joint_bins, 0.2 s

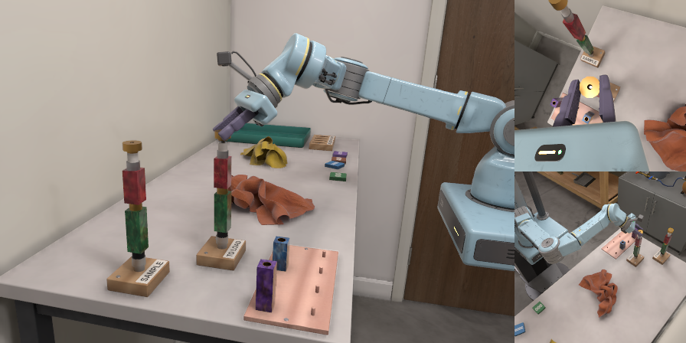R joints 14 79 99 96 83 -77 78, 654 335 251, 65 43 -62, 55 -84 0, 28. Torso joints 525. Base. Camera 421 1055 399, 21 -93 -29, -97 -23 3

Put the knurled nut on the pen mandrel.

127 125 125 129 127 123 140 0 128 128 128 128
